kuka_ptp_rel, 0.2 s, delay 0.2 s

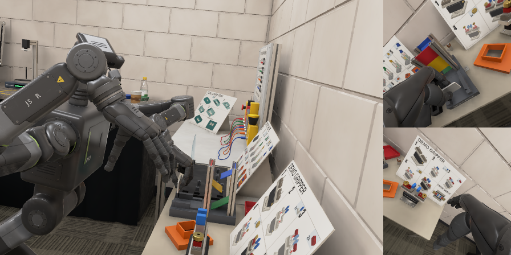R joints 41 96 12 109 98 -96 20, 361 -450 295, 0 0 -100, 100 0 0, 96, tips 15 -12 123, 21 106 124, 4 106 125, -13 107 122, -28 104 102. L joints 109 26 -95 133 60 -94 106, 397 34 86, 4 0 -100, -100 2 -4, 0, tips 15 -39 124, 23 -52 125, 6 -53 125, -10 -42 56, -22 -42 51. Torso joints 203. Base. Camera 511 -1090 524, -8 98 -20, 99 10 10

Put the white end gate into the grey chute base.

R: PTP_REL {A1 0.08, A2 -0.11, A3 -0.03, A4 -0.05, A5 -0.07, A6 -0.08, A7 -0.05}
L: PTP_REL {A1 -0.43, A2 -0.08, A3 -0.44, A4 0.08, A5 -0.83, A6 0.03, A7 0.34}
L: GRIP(0.5)
L: SET_ring({ring_x 0.4, ring_y -1.1, ring_z -1.1})
